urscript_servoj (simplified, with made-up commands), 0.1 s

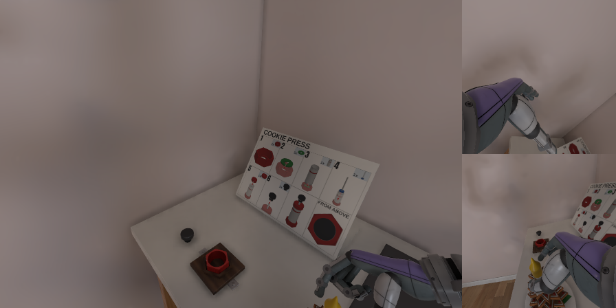R joints 65 103 -70 130 149 -23 -22, 335 -223 177, -17 71 -68, 97 22 0, 28, tips 15 17 124, 15 77 125, 6 44 73, -10 40 65. L joints 106 57 -17 113 73 -92 100, 483 240 594, 52 -76 -40, -83 -56 0, 96, tips 15 12 123, 21 -106 124, 4 -106 125, -13 -107 122. Torso joints 452. Base. Camera 168 -18 549, 88 -18 -44, -20 -98 0
right: servoj([1.1346, 1.8006, -1.2206, 2.2690, 2.5979, -0.3994, -0.3830])
right: rq_move(180)
right: set_thumb([0.015, 0.017, 0.124])
right: set_index([0.015, 0.077, 0.125])
right: set_middle([0.006, 0.044, 0.073])
right: set_ring([-0.010, 0.040, 0.065])
left: servoj([1.8459, 1.0014, -0.2978, 1.9808, 1.2673, -1.6036, 1.7533])
left: rq_move(0)
left: set_thumb([0.015, 0.012, 0.123])
left: set_index([0.021, -0.106, 0.124])
left: set_middle([0.004, -0.106, 0.125])
left: set_ring([-0.013, -0.107, 0.122])
set_torso([0.452])
set_base([0.000, 0.000, 0.0000])

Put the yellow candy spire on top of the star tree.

right: servoj([1.1536, 1.8246, -1.2053, 2.2587, 2.6172, -0.4409, -0.3770])
right: rq_move(181)
right: set_middle([0.006, 0.043, 0.074])
set_base([0.000, 0.000, -0.0001])
